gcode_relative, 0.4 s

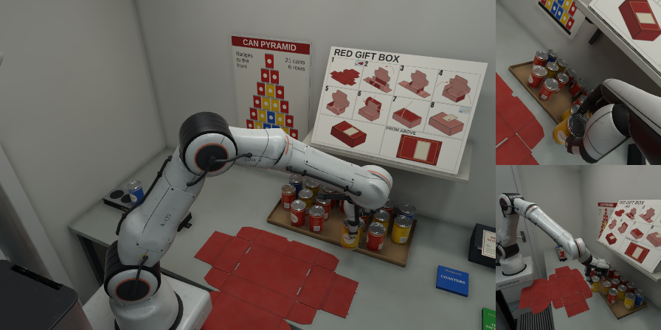R 544 -399 170, 1 0 -100, 98 21 1, 28, tips 21 34 176, 22 101 178, 9 64 89, -14 60 80, -31 59 72. Base. Camera -332 -517 1011, 72 38 -58, 42 -90 -6

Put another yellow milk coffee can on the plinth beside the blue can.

G91 G1 X-6.2 Y114.3 Z24.6 A0.0 B0.0 C0.0 S12.6
